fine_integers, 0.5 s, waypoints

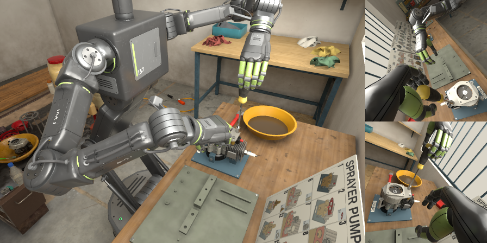R 434 -182 1042, -2 34 -94, 49 82 29, 46, tips 15 16 124, 24 77 126, 6 77 125, -10 40 66, -21 39 59. L 454 13 1149, 0 1 -100, -13 99 1, 46, tips 15 -16 124, 21 -77 125, 4 -77 125, -12 -78 122, -27 -80 109. Base. Camera 604 -639 1476, -40 70 -60, 87 48 -2
43447,-18191,104171,-7601,-28954,-4978,4628,1505,1583,12430,2389,7707,12566,602,7714,12539,-987,3985,6588,-2144,3932,5938,45402,1298,114869,-2004,31331,141,4561,1488,-1640,12383,2108,-7705,12523,393,-7698,12502,-1243,-7814,12164,-2728,-7991,10882,0,0,0

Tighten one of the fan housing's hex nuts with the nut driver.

43465,-18260,104101,-7607,-28951,-4978,4657,1504,1591,12431,2390,7690,12564,599,7704,12539,-989,3984,6541,-2125,3942,5940,45416,966,114740,-15821,27203,220,4548,1508,-1665,12382,2110,-7690,12521,391,-7692,12506,-1280,-7813,12142,-2722,-7997,10879,7,-2,-2
